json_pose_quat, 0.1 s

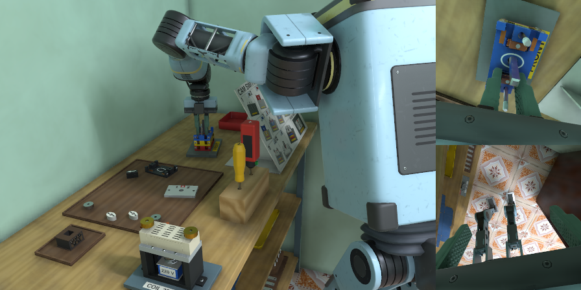R 330 -157 301, 0 0 -100, 0 -100 0, 110. L 542 386 82, -1 0 -100, -30 -95 0, 19. Base. Camera -723 545 572, 91 -15 -39, -18 -98 -4
{"right": {"position": [0.330, -0.157, 0.301], "rotation": [0.000, -1.000, 0.000, -0.002], "gripper": 0.110}, "left": {"position": [0.542, 0.386, 0.082], "rotation": [0.001, -0.988, 0.154, 0.003], "gripper": 0.019}, "base": [0.000, 0.000, 0.000]}

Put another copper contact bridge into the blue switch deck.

{"left": {"position": [0.542, 0.386, 0.079], "gripper": 0.016}}
